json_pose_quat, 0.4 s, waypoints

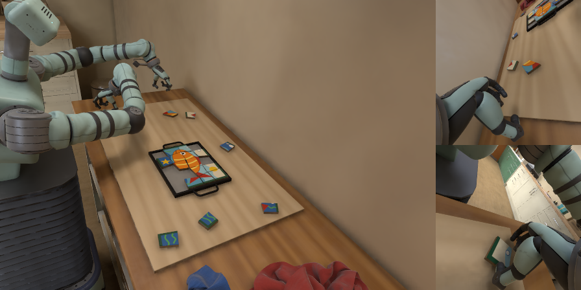R 381 197 30, 0 0 -100, -73 68 0, 33, tips 13 8 92, 13 70 92, 5 37 62. L 653 238 76, -1 -1 -100, -62 78 0, 27, tips 13 -12 91, 13 -66 92, 6 -37 62. Base. Camera 193 -1001 627, 46 70 -54, 86 -49 10
{"right": {"position": [0.381, 0.197, 0.030], "rotation": [0.001, 0.400, -0.916, -0.001], "gripper": 0.033, "thumb": [0.013, 0.008, 0.092], "index": [0.013, 0.070, 0.092], "middle": [0.005, 0.037, 0.062]}, "left": {"position": [0.653, 0.238, 0.076], "rotation": [0.004, 0.330, -0.944, 0.002], "gripper": 0.027, "thumb": [0.013, -0.012, 0.091], "index": [0.013, -0.066, 0.092], "middle": [0.006, -0.037, 0.062]}, "base": [0.000, 0.000, 0.000]}

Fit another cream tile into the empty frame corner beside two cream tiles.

{"right": {"position": [0.382, 0.195, 0.020], "gripper": 0.032, "thumb": [0.013, 0.009, 0.091], "index": [0.013, 0.069, 0.092]}, "left": {"thumb": [0.012, -0.012, 0.091], "index": [0.013, -0.065, 0.092]}}
